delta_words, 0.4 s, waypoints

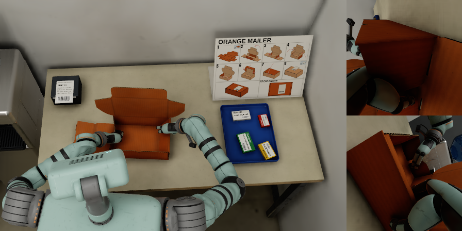R 15 1527 740, -5 93 37, -100 -6 1, 28, tips 13 21 104, 18 63 105, 4 61 105. L -206 1548 734, -1 72 69, -100 -3 1, 0, tips 13 -34 104, 16 -44 105, 3 -42 105. Base. Camera 1572, 2 88 47, 100 -3 0

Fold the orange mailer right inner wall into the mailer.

R right 0 tipaway 0 close 20t501508499i500492499m500495499 L down 1 away 1 tipaway 1t503471484i500517491m501513492 B500500500
